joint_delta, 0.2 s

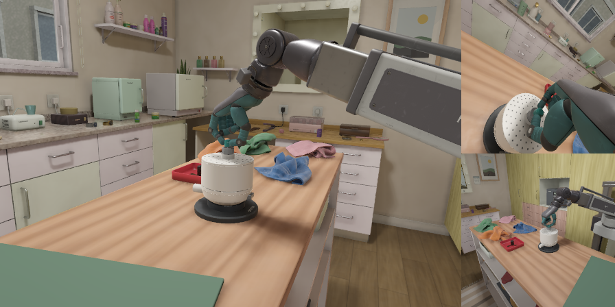R joints 20 108 64 2 -72 -2, 642 -190 147, -2 2 -100, 95 -30 -3, 0, tips 18 32 104, 19 61 105, 7 32 73, -8 29 67, -17 31 58. Torso joints 554. Base. Camera 368 434 284, 39 -90 -22, -92 -40 3

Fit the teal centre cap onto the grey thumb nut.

R500500500500500500502t500497500i500502500m500500500r500500500l501500500 B500500500
